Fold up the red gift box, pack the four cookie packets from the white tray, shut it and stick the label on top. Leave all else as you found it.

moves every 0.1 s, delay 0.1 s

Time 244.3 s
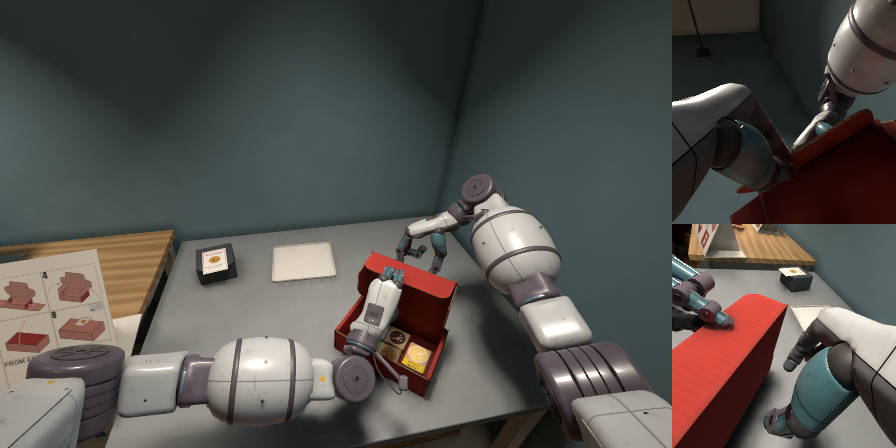C534 R552642410486594469409500541038t521518654i521598655m509554593e592610311 L537630387540523589490597479000t521450653i524432656m509444579e403616312 E505534

hold
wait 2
R501500500
hold
R501499500
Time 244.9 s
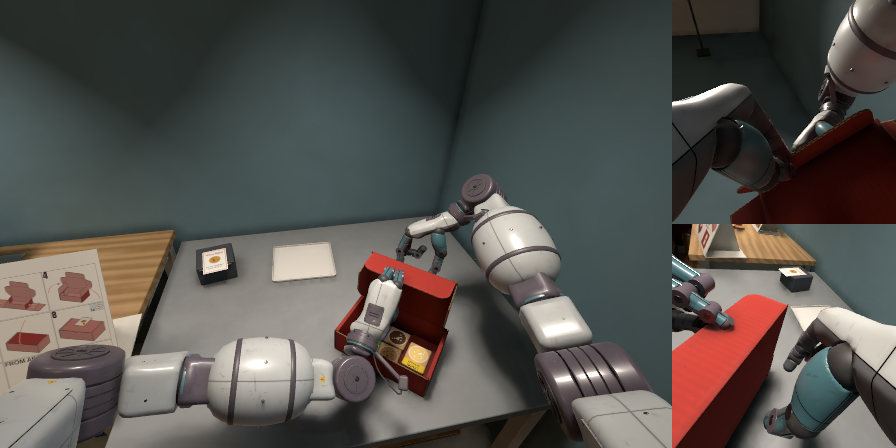C534 R552642410486594469409500541038t521518654i521598655m509554593e592610311 L537630387540523589490597479000t521450653i524432656m509444579e403616312 E505534

hold
hold
hold
R502501491500507500500 L498509501499508500500t501488496i502513496
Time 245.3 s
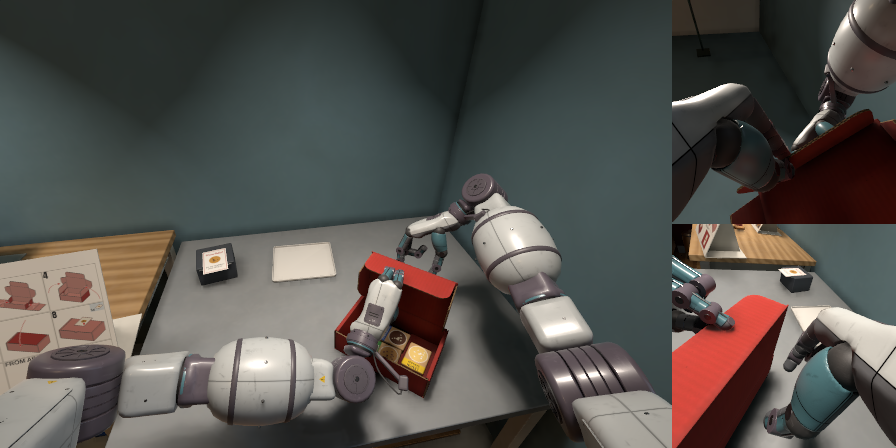C534 R552642410486594469409500541038t521518654i521598655m509554593e592610311 L537630387540523589490597479000t521450653i524432656m509444579e403616312 E505534

R503500481500514500500 L496513500499514501500t500501500i500501500
R500499477500512500500 L494513498499511501500i500500499
R494495482 L496509497i500501499
R492497488 L497508498t500501500
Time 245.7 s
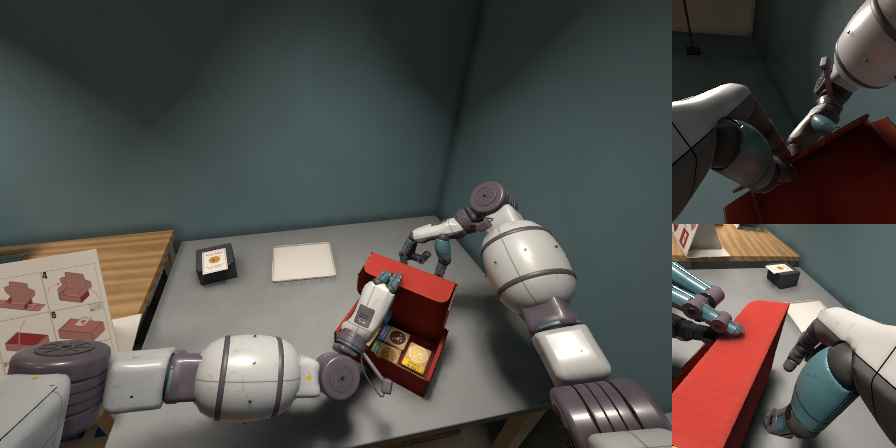C534 R552641403482594471415500553038t521518654i521598655m509554593e596619302 L536633386551523583488597480000t521452653i524428656m509444579e398613312 E505534

R494500491 L498510498i500502499e499499500
R495501492 L497513496499500501500t500505500i500500499m500500501
R495499492 L495515494t500509499i500497498m500499504
R494500492 L494516493t500511500i500494498m500501508
